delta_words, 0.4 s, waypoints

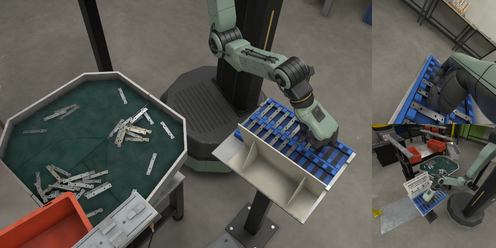R 389 924 590, 4 100 -1, 70 -4 -71, 0, tips 22 42 128, 25 68 130, 8 54 76, -14 51 68. Base. Camera 1010, -1 81 58, 100 1 0

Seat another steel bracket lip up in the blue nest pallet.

R down 1 tipaway 0 open 6t500495500i500504500m500500500r500500500 B500500500
